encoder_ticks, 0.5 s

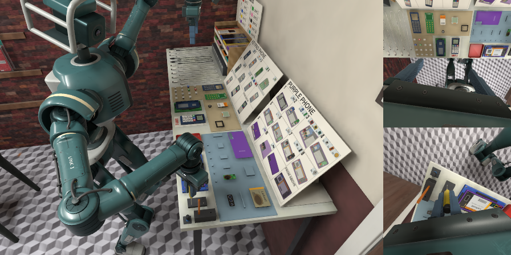R joints 78 63 -78 112 -95 93 -2, 421 -285 89, 0 0 -100, -77 63 0, 13. L joints 155 45 -123 93 -47 106 -139, 381 263 401, 0 0 -100, 0 -100 0, 110. Torso joints 388. Base. Camera 488 -760 776, -9 75 -65, 99 11 -2
2941,2760,1155,3319,972,3110,2021,13,3814,2565,646,3111,1512,3252,464,110,388,0,0,2048

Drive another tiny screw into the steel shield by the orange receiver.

2939,2760,1155,3319,970,3109,2021,0,3814,2565,646,3111,1512,3252,464,110,388,0,0,2048
